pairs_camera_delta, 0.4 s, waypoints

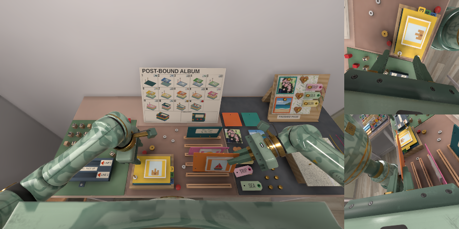R 204 156 493, -84 41 36, 6 -58 81, 9. L -126 146 535, 12 52 85, 0 85 -52, 57. Base. Head 0 54. Camera 1472, 0 -58 -81

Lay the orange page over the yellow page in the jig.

R: position x=-63 y=-7 z=+21 rotation rx=-25.0 ry=+5.8 rz=+1.3 grip=-9 | L: position x=+95 y=+13 z=-24 rotation rx=+5.8 ry=+8.2 rz=-6.0 grip=+37 | head pan=+0.1 tilt=-0.1
